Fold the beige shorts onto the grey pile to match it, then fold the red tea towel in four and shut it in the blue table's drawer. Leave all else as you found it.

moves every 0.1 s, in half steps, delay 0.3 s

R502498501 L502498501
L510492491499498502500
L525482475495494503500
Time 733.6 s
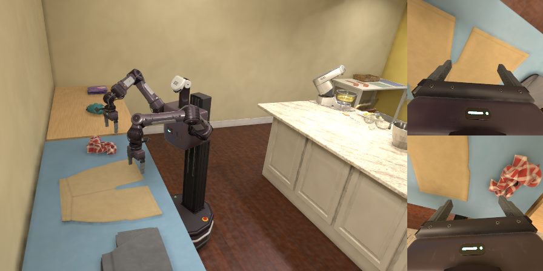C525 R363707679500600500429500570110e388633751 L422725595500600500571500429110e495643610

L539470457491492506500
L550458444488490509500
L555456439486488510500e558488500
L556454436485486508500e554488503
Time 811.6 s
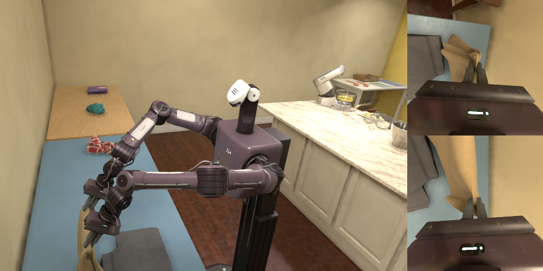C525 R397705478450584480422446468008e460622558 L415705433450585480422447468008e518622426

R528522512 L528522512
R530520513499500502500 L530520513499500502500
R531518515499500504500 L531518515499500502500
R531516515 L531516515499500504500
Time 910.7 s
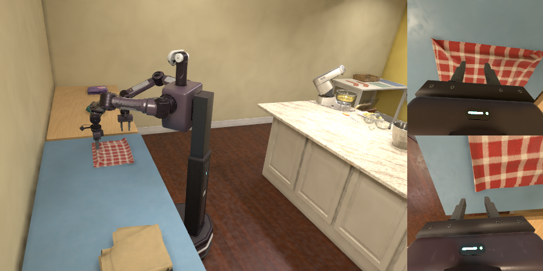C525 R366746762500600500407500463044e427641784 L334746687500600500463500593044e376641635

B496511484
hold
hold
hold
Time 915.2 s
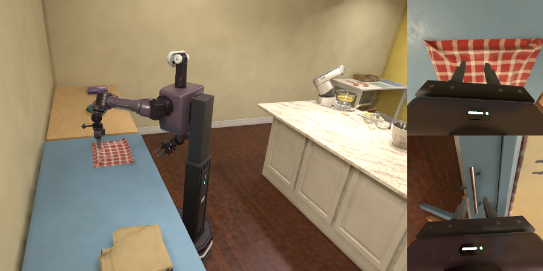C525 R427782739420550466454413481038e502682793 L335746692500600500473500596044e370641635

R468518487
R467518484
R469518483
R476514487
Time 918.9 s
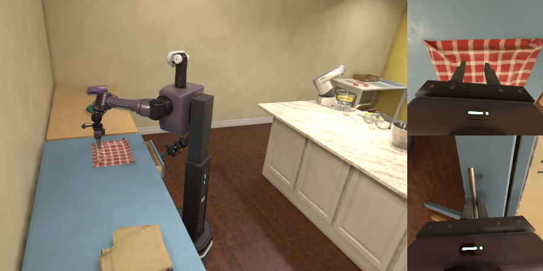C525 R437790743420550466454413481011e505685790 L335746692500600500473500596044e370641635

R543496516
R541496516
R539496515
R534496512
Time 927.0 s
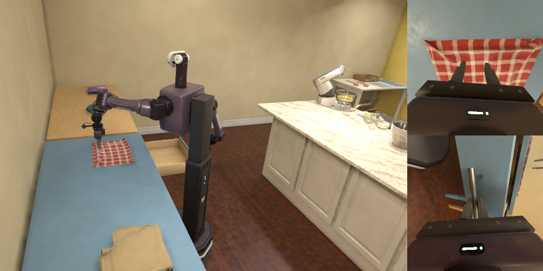C525 R496790767420549466454413481011e529684782 L335746692500600500473500596044e370642635

R513496501
R515496502
R515496502
R513494503e512494497
R513494503e512492497
R516494504e510496498
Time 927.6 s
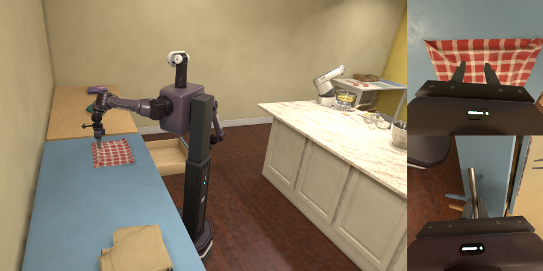C525 R497790768420549466454413481011e530685781 L335746692500600500473500596044e370642635

R516494504
R515494502
R513494503
R513494503
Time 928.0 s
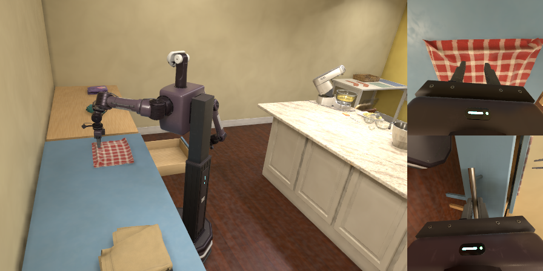C525 R500790769420550466454413481011e532685780 L335746692500600500473500596044e370642635

R515494502
R515494502e511496495
R515494502e513494495
R515494502e509498496
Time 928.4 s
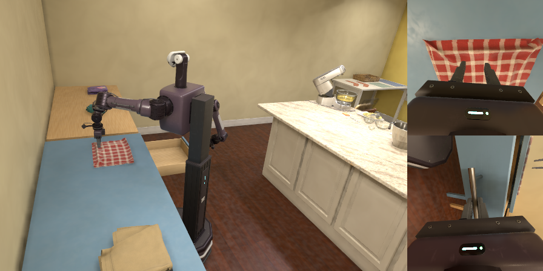C525 R502790770420550466454413481011e533685779 L335746692500600500473500596044e370642635

R516494504e509500494
R501498498e497498503
R500496498e496494509
hold
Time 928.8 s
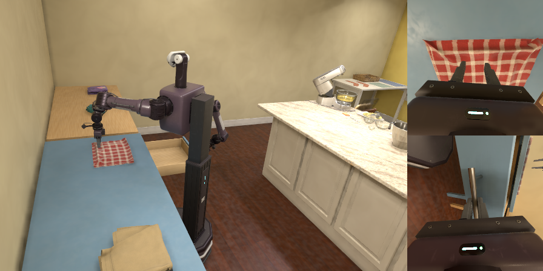C525 R503790770420549466454413481011e535686777 L335746692500600500473500596044e370642635

hold
hold
hold
R501496498500500500522
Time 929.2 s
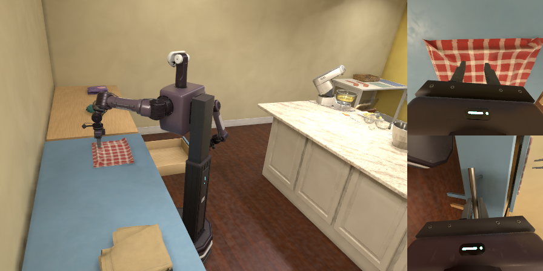C525 R503790770420550466454413481011e535685778 L336746692500600500473500596044e370642635

hold
hold
hold
hold
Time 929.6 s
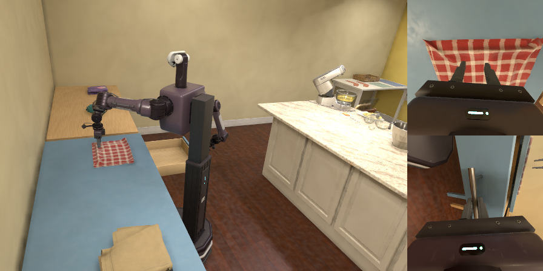C525 R503790770420550466454413481011e535685778 L335746692500600500473500596044e370642635

hold
hold
hold
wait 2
R509492502
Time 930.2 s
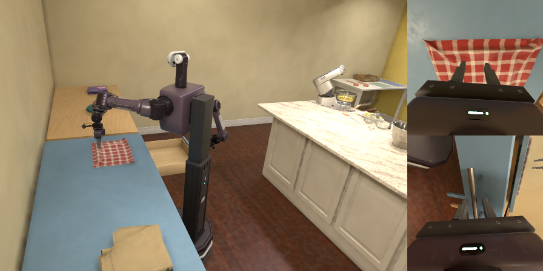C525 R503789770420550466454413481033e535685778 L335746692500600500473500596044e370642635

R525482508
R535468516501500498500
R530448519502502491500
R517434520504504483500
R502428518505504478500
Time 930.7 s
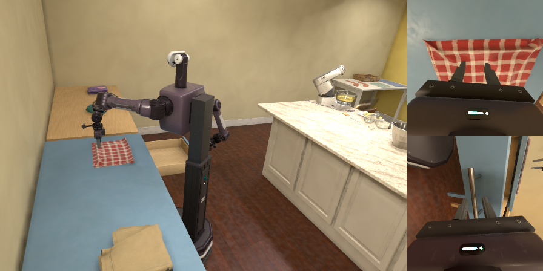C525 R507787772420550466454413481033e536684778 L335746692500600500473500596044e370642635

R493426512504504476500
R486422510504504474500
R477422508505506472500
R456436499504508474500
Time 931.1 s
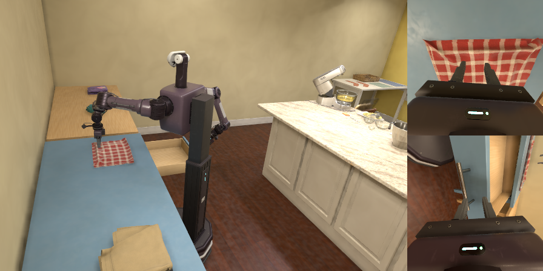C525 R509773777427562470442421480033e533663790 L335746692500600500473500596044e370642635

R435452487502510477500
R425464482500512477500e466422494
R420472479500514477500e471438491
R420478479501512479500
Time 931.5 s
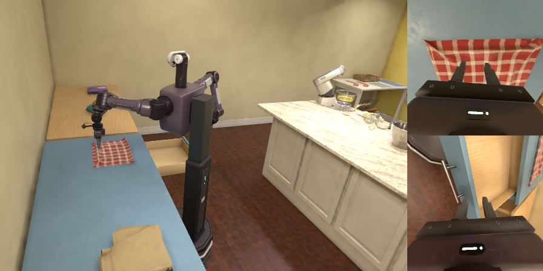C525 R502758778440576477426436481033e527632794 L335746692500600500473500596044e370642635

R420476479501512479500
R420476479501512479500
R420478477501512481500
R420478477501512481500
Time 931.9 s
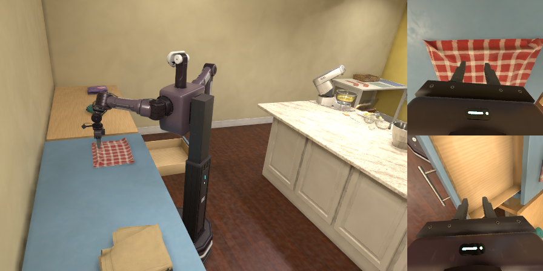C525 R484752774452586483414450489033e521618792 L335746692500600500473500596044e370642635

R420478479501512479500
R423478480501512479500
R427478481501512481500
R443480486502510485500
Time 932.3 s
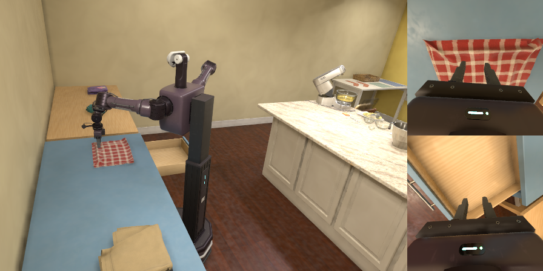C525 R466747769465593487407464497033e521614790 L335746692500600500473500596044e370642635

R463486491501508489500
R482492494500504494500
hold
hold
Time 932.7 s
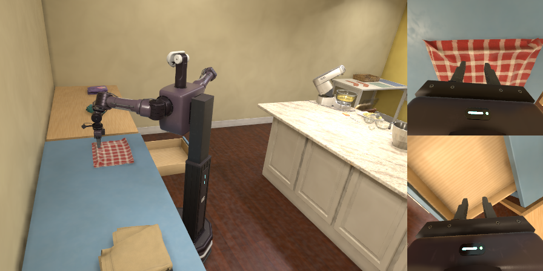C525 R451743766476597491403476504033e522627795 L335746692500600500473500596044e370642635

hold
hold
hold
hold
R505498497
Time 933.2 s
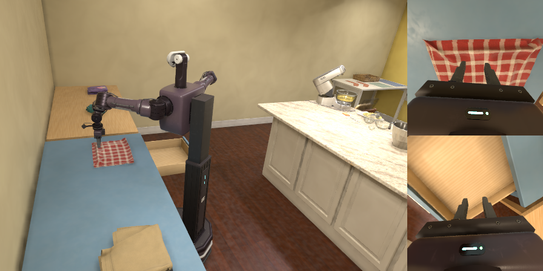C525 R449743766478597491403478505033e523635796 L335746692500600500473500596044e370641635

hold
hold
hold
R487500489500506498520 L501498498500500500510
R475500482499512496500 L500498500
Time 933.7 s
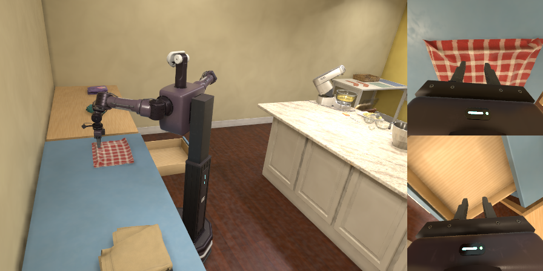C525 R450743766478597491403478505033e523634796 L335746692500600500473500596044e370642635

R470500479499516496500e512680481
R463500476501520496500e479680472 L500500500500498500500
R455500468500520494500e439644480
R452498467500518494500e417580498 L500500498
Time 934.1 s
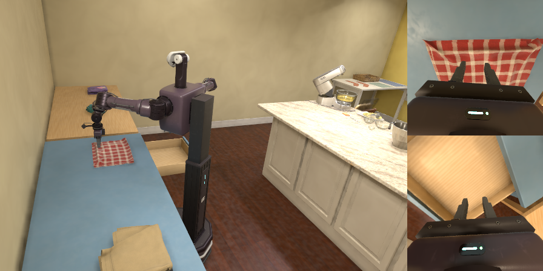C525 R446743763479597491403480511033e525648796 L335746692500600500473500596044e370642635

R455498468501516496500e415522515 L498500499
R460500471499518496500e417492521 L498500500500498500500
R463500474499518494500e416486519
R455498470499520494500e403482514 L502498500
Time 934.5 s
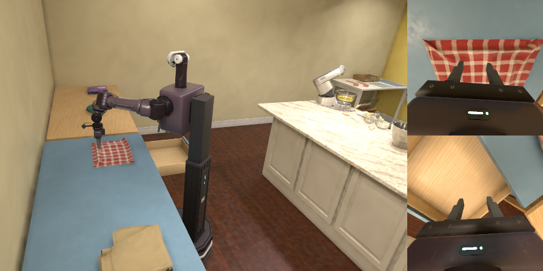C525 R435743757482598494405484526053e516676793 L335746693500600500472500596054e370642636

R448498464499524494500e392480506 L500498500
R440498459500526492500e384478498 L498498500500498500500
R435500456500528492500e379474487 L499500502
R433500455500530492500e385476477 L499500502502498500500
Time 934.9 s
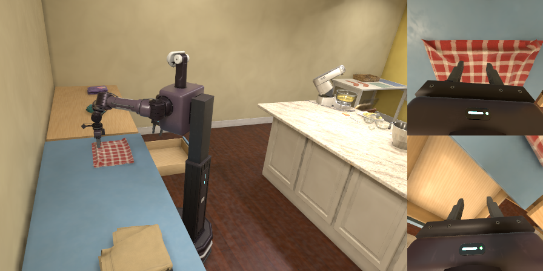C525 R426743750485599495409488540053e497674797 L335746693500600500471500596054e370642637

R435500454498530492500e395482467 L500500502
R437500454498530492500e403480460 L500500502500498500500
R439502455499530494500e411474456 L500502502500496500500
R437508456499528494500e416468453 L499506504
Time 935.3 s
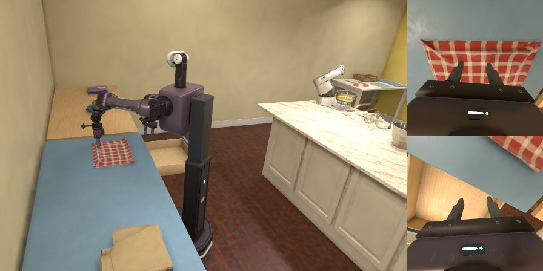C525 R411744741491600498420494559053e471668794 L334746694500600500470500595054e371642638

R434514453501526496500e416464443 L498510507500496500500
R431516454501528498500e420462436 L496514507
R431518454500528498500e426470428 L496516507500496502500
R433520453500528498500e435490421 L496516507500494502500
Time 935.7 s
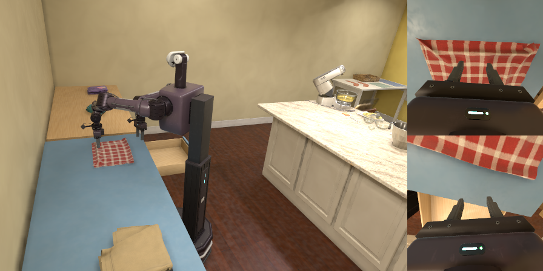C525 R396746731496600498435499576053e451663785 L333747695500600500468500595054e371644639

R434520453501530498500 L496516509500494500500
R447532462501524498500 L498528509500496500500
R465550474500516500500 L498546507
R483552488500508500500 L501550504
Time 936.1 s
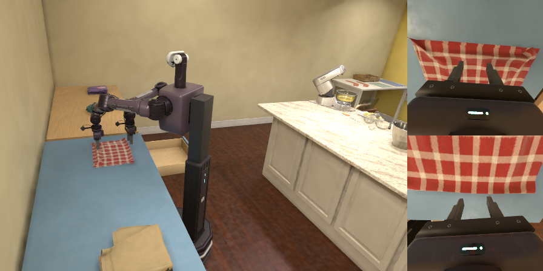C525 R380750721499600500453500588053e434657769 L331752697500600500464500593054e371647642

R495538497 L504536501
R502522500 L504520499
R504514501 L503512497498498500500
R504506501 L506506499
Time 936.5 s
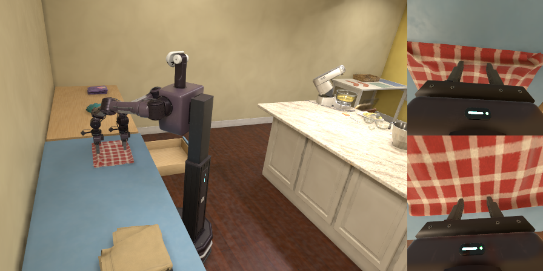C525 R372760716501600500463500593053e428663756 L330761699500600500463500593054e373653648

R504502501 L504502501
L502498500
hold
hold
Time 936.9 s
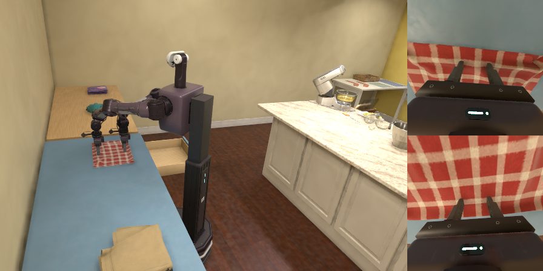C525 R373763715500600500462500593053e428665754 L330764698500600500462500593054e374656650

hold
hold
R503496503
hold
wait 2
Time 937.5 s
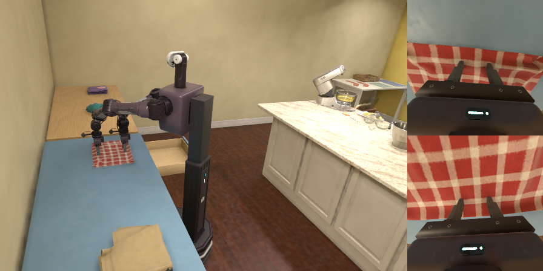C525 R373763716500600500462500593053e428665754 L330764699500600500462500593054e374656650

R504500499 L504500499
R504504501 L504502499
R502506501 L504504499
R502506501 L504506499
R504506499 L504506499
R502506500 L506508499
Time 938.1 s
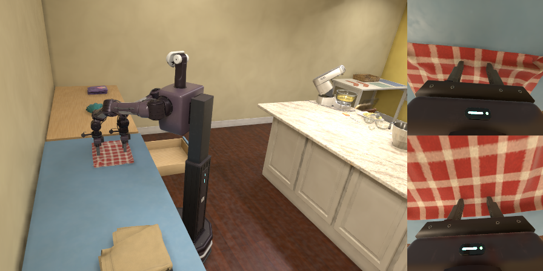C525 R373764716500600500462500593053e428665755 L330765699500600500462500593054e374657650

R502506500
R502506501 L504506499
R502508501
R502506501
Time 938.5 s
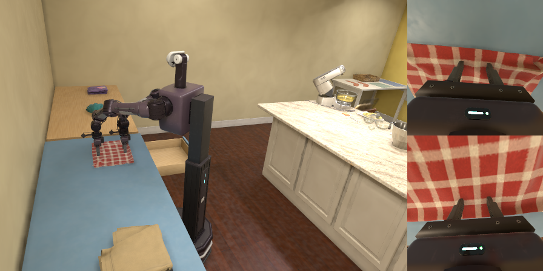C525 R373765716500600500462500593053e428666754 L330765699500600500462500592054e374657650

hold
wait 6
R502504501500500500490 L506506499500500500490
R502506501500500500490 L506506499500500500490
R502506500500500500490 L504506499500500500490
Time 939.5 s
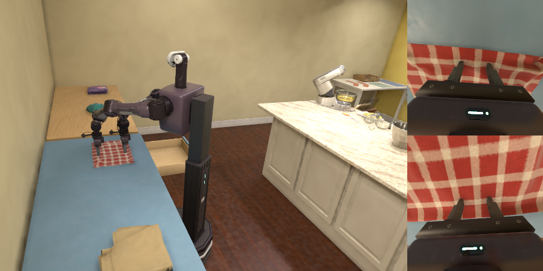C525 R373765716500600500462500593053e428666754 L330765699500600500462500592054e375658651

hold
R502504501500500500490 L506506499500500498490
R502504501500500500490 L506506499500502498490
R502506501500500500490 L506506499500502500490
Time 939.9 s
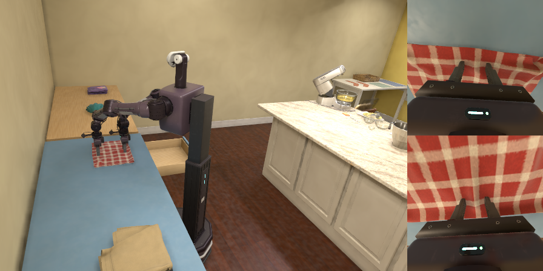C525 R373765716500600500462500593044e428666754 L330765699499600500462500592044e374658650

L506506499500500500490
hold
R504506501500500500490 L506506499500500500490
R504504501500500500490 L506506499500500500490
